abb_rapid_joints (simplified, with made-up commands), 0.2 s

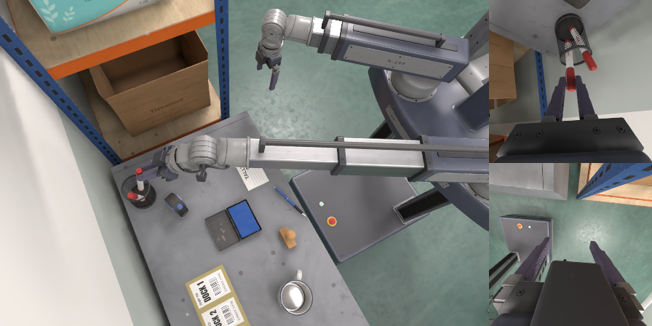R joints 39 21 13 0 -90 -39, 385 -447 932, 0 0 -100, 0 -100 0, 80. L joints -28 170 181 -1 -41 -8, 873 -266 1014, 67 -34 -66, 54 83 12, 19. Torso joints 681. Camera 787 113 1876, -19 -31 -93, -89 45 4
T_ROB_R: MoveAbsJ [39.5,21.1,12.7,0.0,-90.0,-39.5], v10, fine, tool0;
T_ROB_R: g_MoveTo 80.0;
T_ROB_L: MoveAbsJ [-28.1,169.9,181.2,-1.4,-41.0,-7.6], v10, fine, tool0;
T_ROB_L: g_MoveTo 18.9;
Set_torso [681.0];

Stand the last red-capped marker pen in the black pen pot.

T_ROB_L: MoveAbsJ [-28.0,185.3,196.5,-1.1,-47.6,-8.0], v400, fine, tool0;
T_ROB_L: g_MoveTo 0.0;
